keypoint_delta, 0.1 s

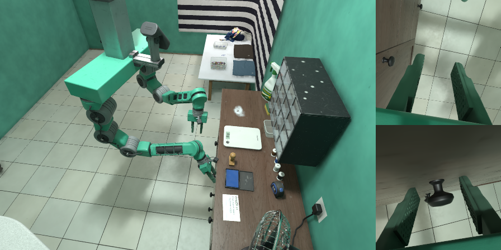R 142 1169 691, 52 80 -32, -13 -29 -95, 60. L 35 984 896, -4 98 -21, -98 0 18, 40. Base. Camera 1820, -1 72 70, 100 2 0

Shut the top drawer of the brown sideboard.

R482497504502501503500499495 L500500500 B500500500
